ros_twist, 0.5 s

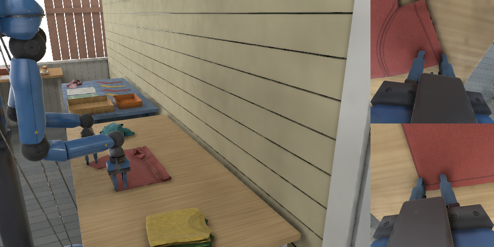R 349 -141 15, 0 0 -100, 100 0 0, 32. L 260 175 15, 0 0 -100, -100 -1 0, 32. Base. Camera 158 -1468 753, 34 88 -33, 93 -37 -3

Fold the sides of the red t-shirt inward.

right_twist: {linear: {x: 0.006, y: 0.000, z: -0.003}, angular: {x: 0.00, y: 0.00, z: 0.00}}
right_gripper: {position: 0.025}
left_twist: {linear: {x: 0.006, y: 0.000, z: -0.001}, angular: {x: 0.01, y: 0.01, z: -0.02}}
left_gripper: {position: 0.021}
cmd_vel: {linear: {x: 0.000, y: 0.000}, angular: {z: 0.000}}
